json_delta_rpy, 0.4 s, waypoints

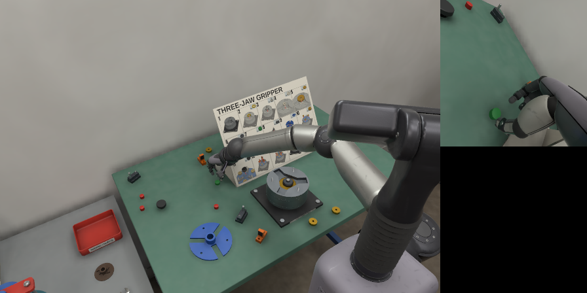R 658 -9 894, 0 0 -100, 96 27 0, 18, tips 13 18 104, 13 61 105, 5 37 63, -8 34 56. Base. Camera -87 348 1721, 68 -35 -64, -49 -87 -5

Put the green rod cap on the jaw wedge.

{"arm": {"position": {"x": -1.6, "y": 0.7, "z": -31.3}, "rotation": {"roll": -0.5, "pitch": 0.0, "yaw": 0.0}, "thumb": {"thumb_x": 0.1, "thumb_y": 0.6, "thumb_z": 0.1}, "index": {"index_x": -0.1, "index_y": 0.2, "index_z": 0.0}, "middle": {"middle_x": 0.0, "middle_y": 0.0, "middle_z": 0.3}, "ring": {"ring_x": 0.0, "ring_y": 0.0, "ring_z": 0.1}}, "base": {"forward": -0.1, "left": 0.0, "turn_left": 0.0}}
